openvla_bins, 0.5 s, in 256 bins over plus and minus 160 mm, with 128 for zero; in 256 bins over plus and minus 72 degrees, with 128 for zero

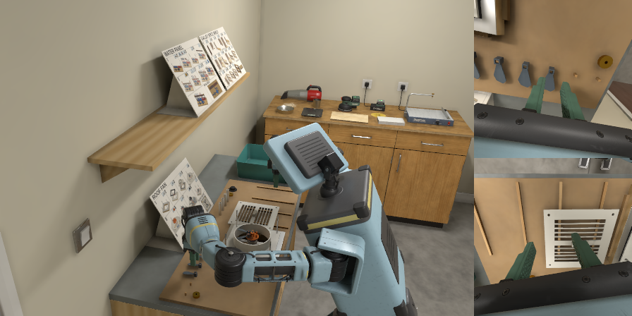R 193 119 2036, -2 92 40, -2 40 -92, 60. L -167 405 1608, -2 91 41, -27 39 -88, 26. Base. Camera 1141, 2 -91 -42

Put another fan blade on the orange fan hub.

128 128 128 128 128 128 139 130 163 147 128 127 128 60 128 128 128
